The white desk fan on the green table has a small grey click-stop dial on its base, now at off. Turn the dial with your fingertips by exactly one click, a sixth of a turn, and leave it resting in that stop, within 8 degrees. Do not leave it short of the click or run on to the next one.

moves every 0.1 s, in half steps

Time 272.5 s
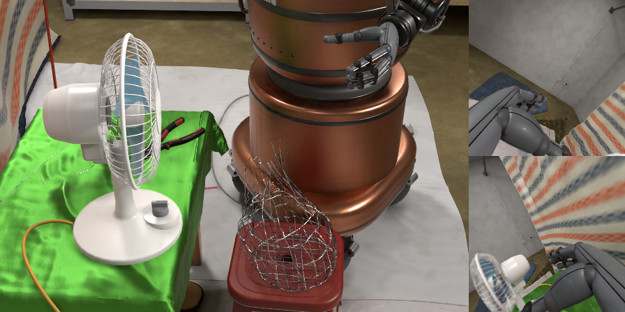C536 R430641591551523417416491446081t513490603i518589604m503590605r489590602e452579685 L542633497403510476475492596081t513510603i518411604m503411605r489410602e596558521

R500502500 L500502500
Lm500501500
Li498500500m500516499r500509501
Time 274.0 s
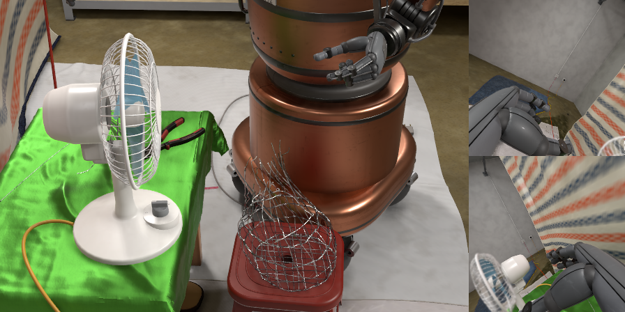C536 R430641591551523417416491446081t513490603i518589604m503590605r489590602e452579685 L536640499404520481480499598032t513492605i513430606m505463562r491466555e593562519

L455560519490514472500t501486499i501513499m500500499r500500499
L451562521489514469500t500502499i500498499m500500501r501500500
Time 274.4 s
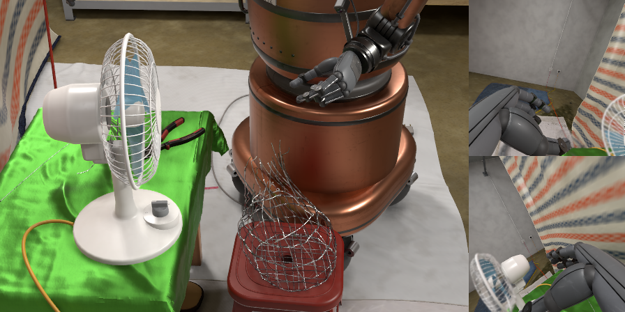C536 R430641591551523417416491446081t513490603i518589604m503590605r489590602e452579685 L526654504409540489493511599032t513491604i513430605m505463563r492466555e585570515

L453562522488516471500
L453562522488516471500
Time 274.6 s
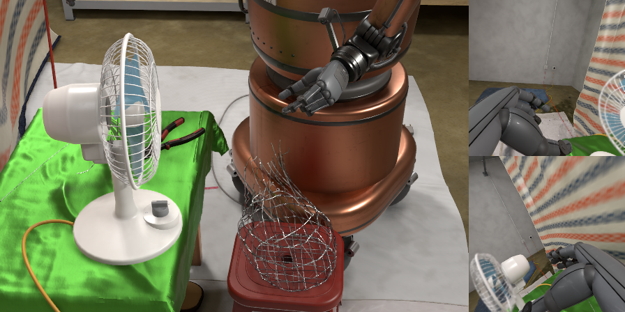C536 R430641591551523417416491446081t513490603i518589604m503590605r489590602e452579685 L521661506413549492500516599034t513493604i512429605m505463563r492466556e579574514

L450562523489514469500
L448562521489514469500
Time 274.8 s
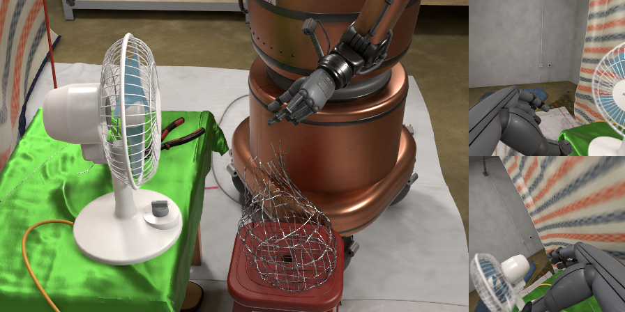C536 R430641591551523417416491446081t513490603i518589604m503590605r489590602e452579685 L515668509419559495508520598035t513493604i512429605m505463563r492466556e573578513

L449562520489516469500
L449562520489516469500
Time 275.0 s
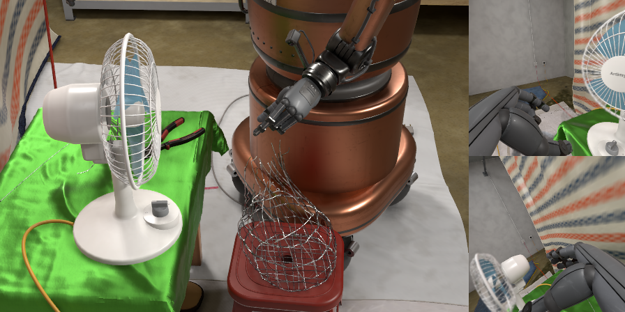C536 R430641591551523417416491446081t513490603i518589604m503590605r489590602e452579685 L510675511426567497516523596035t513493604i512429605m505463563r492466556e567582513

L448562519488514471500
L446562518488514471500
